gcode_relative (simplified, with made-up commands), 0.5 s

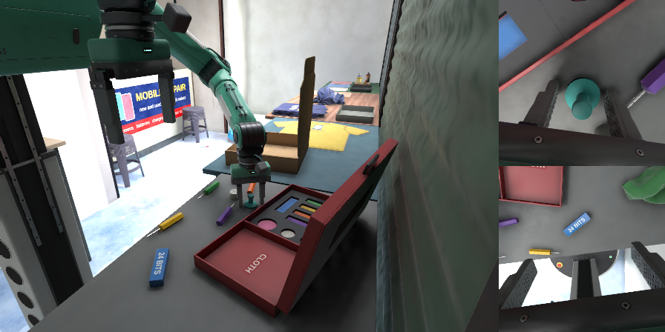R 420 -67 336, 0 0 -100, 0 -100 0, 110. L 466 270 13, 4 -5 -100, -87 -50 -1, 53. Base. Camera 723 -402 448, -33 85 -40, 93 36 -1

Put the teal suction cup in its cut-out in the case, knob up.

T2 G91 G1 X-0.5 Y1.1 Z22.6 A-1.2 B-0.8 C1.3 S53.1
